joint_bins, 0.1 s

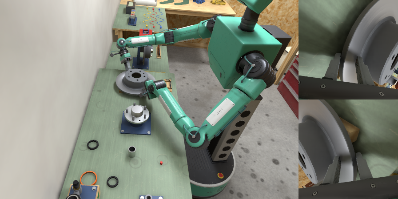R joints 43 44 -42 65 -80 95 -11, 608 -344 38, -23 66 -72, 25 -67 -70, 32. L joints 42 20 -69 103 -135 55 92, 520 -107 38, 24 -64 -73, 26 -68 68, 32. Torso joints 720. Base. Camera 716 949 942, -16 -73 -67, -99 14 8

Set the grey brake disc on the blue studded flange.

124 132 130 137 130 124 138 1 134 128 125 124 139 125 120 1 127 128 128 128
